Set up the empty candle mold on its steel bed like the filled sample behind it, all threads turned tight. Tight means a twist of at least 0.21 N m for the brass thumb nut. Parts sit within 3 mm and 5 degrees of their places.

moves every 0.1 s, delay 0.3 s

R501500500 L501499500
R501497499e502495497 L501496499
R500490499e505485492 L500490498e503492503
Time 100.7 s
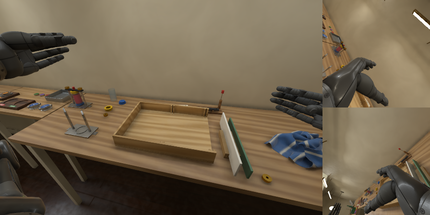C531 R573532310406485531530511595096t515488623i521606624m504606625r487607622l472604602e613602226 L441501330573492568569501427096t515512623i521394624m504394625r487393622l472396602e383570298 E527529

R500480498e507473489 L500481498e504484505
R501473498e508466489 L500473498e504477504
R501469499e507463492 L501469499e500470501
R502472500e505466493 L502471500e501472500
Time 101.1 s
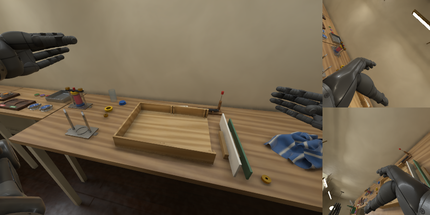C531 R573532310406485531530511595096t515488623i521606624m504606625r487607622l472604602e614602226 L441501331573492568569501427096t515512623i521394624m504394625r487393622l472396602e384571298 E527529

R501474501e503469493 L502474501e503476502
R502476501e503470493 L502475501e504478504
R501478501e503472494 L502477501e505479505
R501480500e503474494 L502479501e506481506
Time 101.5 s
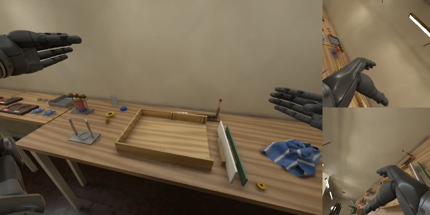C530 R574531313406485531530511595096t515488623i521606624m504606625r487607622l472604602e618599226 L443500333573492568569501427096t515512623i521394624m504394625r487393622l472396602e386570302 E527529

R501485500e501478492 L501485501e510489509
Re501486493 L501491500e510495508
hold
hold
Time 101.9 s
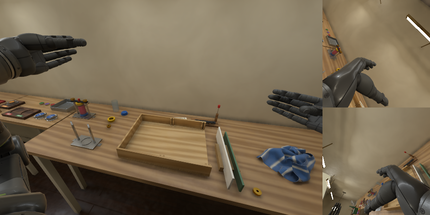C529 R575532314406485531530511595096t515488623i521606624m504606625r487607622l472604602e620597224 L444501335573492568569501427096t515512623i521394624m504394625r487393622l472396602e388571305 E527529

hold
hold
hold
B503503500
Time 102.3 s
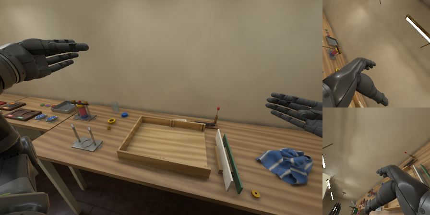C529 R575534315406485532530511595096t515488623i521606624m504606625r487607622l472604602e620597223 L444503336573492568569501427096t515512623i521394624m504394625r487393622l472396602e391573307 E527529

B512509499
B524518497
B534527496
B543534496
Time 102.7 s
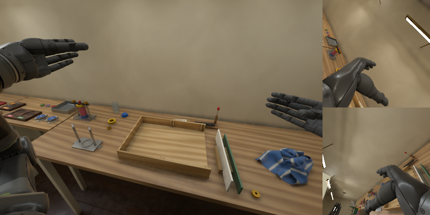C529 R575533315406485531530511595096t515488623i521606624m504606625r487607622l472604602e620597223 L444502336573492568569502427096t515512623i521394624m504394625r487393622l472396602e391573308 E527529

B548537495
B550538495
B547537495
B542533496
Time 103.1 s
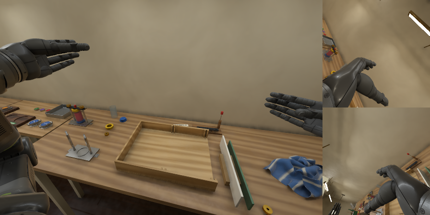C529 R575534316406485532530511595096t515488623i521606624m504606625r487607622l472604602e621597222 L444502337572492568569501427096t515512623i521394624m504394625r487393622l472396602e391573305 E527529

B534526496
B524518497
B512509498
hold
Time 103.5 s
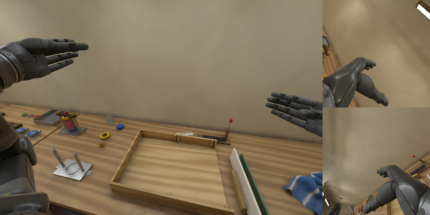C529 R575534314406485532530512595096t515488623i521606624m504606625r487607622l472604602e621596219 L444503335573492568569501427096t515512623i521394624m504394625r487393622l472396602e392572303 E527529

hold
hold
hold
hold
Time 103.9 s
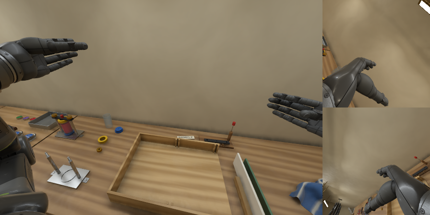C530 R575533313406485531530511595096t515488623i521606624m504606625r487607622l472604602e621597220 L444503334573492568569501427096t515512623i521394624m504394625r487393622l472396602e391572305 E527529

hold
hold
hold
hold
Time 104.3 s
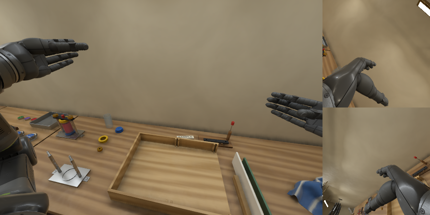C529 R575533315406485532530511595096t515488623i521606624m504606625r487607622l472604602e620597223 L444502336573492568569501427096t515512623i521394624m504394625r487393622l472396602e391573307 E527529

hold
Li499500500m500510500r500504501
Li497500500m500534493r500524499l501512505
Li495500500m501555471r501558481l505543504
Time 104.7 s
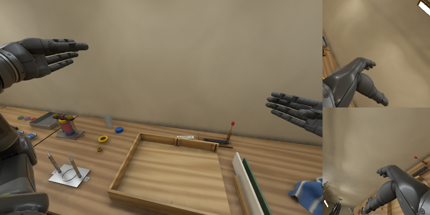C529 R575533315406485531530511595096t515488623i521606624m504606625r487607622l472604602e620597223 L444502336573492568569501427096t515512623i521394624m504394625r487393622l472396602e391573307 E527529

Li495500500m502549457r502560455l507563481
Lm502527461r502538451l505550456
Lm501508479r502511467l503523458
Lm500502493l501502477
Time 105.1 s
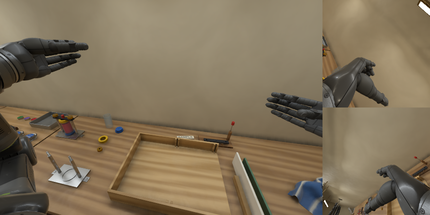C529 R575533315406485531530511595096t515488623i521606624m504606625r487607622l472604602e620597223 L444502336573492568569501427085t515512623i518395624m504429617r487422620l473412608e391573307 E527529

Lm500500495l500499491
L500500500t500499501i500506502m500500496r500499495l500499495
L498505508499499500500t500493502i500513502
L495511519498498501500t500488501i500516501
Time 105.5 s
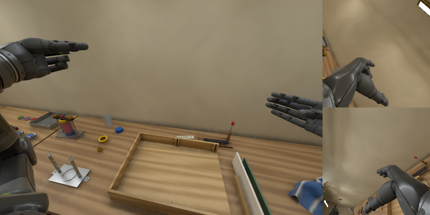C529 R575533315406485531530511595096t515488623i521606624m504606625r487607622l472604602e620597223 L444502336573492568569501427072t515512623i515395624m506456578r490460570l479462563e391573307 E527529

L491521532497497502500t500487501i500512500
L489529541496496502500t500490500i500508499
L488534546495495502500
L488534547495494502500t500496498i500503500
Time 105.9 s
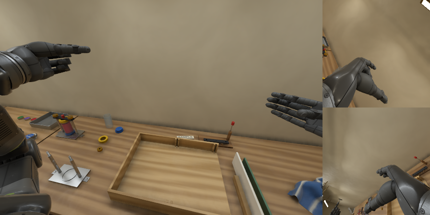C529 R575533315406485531530511595096t515488623i521606624m504606625r487607622l472604602e620597223 L443504339572493569569501428060t515507624i515407626m506456574r490459566l479461559e393576308 E527529

L488534545495494502500t500502500i500503501
L489536542494493502500t500491501i500512500m500500498r500500499l500500499
L490541537493492503500t500496500i499500500m501500500r500501500l501500500e506526485
L492546531492491503500t500498500i500497500m500500501e505525483
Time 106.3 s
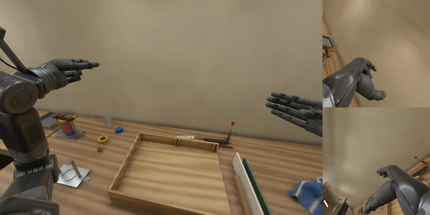C529 R575533315406485532530511595096t515488623i521606624m504606625r487607622l472604602e620597223 L437518358567500574574498433044t515495624i515415625m506456574r490459566l479461559e401592308 E527529

L494551525491490504500t500500499m500500501r500500501l500500501e505525481
L495554520490490504500e506524482
L496555515490489504500e505522481
L496556511489489504500e505520481
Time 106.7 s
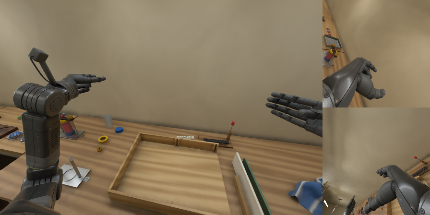C529 R575533315406485532530511595096t515488623i521606624m504606625r487607622l472604602e620597223 L433536372559510580581495441040t515492625i515417626m506456574r490460566l479461559e404603303 E527529

L495555508489488505500e504518481
L495557508488488505500e505516482
L495556510489488505500e505514484
L494556513489488504500e506512488
